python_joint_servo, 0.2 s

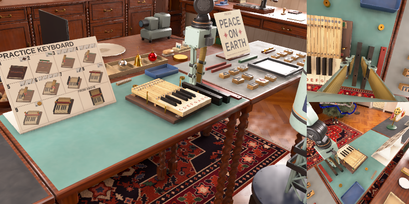R joints 50 39 128 1 13 38, 414 -458 82, 0 0 -100, -100 -3 0, 30. Torso joints 166. Base. Camera 1451 386 624, -60 -66 -45, -75 66 3
arm.servo_j([0.876, 0.687, 2.226, 0.012, 0.227, 0.655])
arm.gripper.move(0.030)
torso.move(0.166)
base.move(0.000, 0.000, 0.000)

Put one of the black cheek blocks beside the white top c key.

arm.servo_j([0.875, 0.688, 2.224, 0.006, 0.229, 0.662])
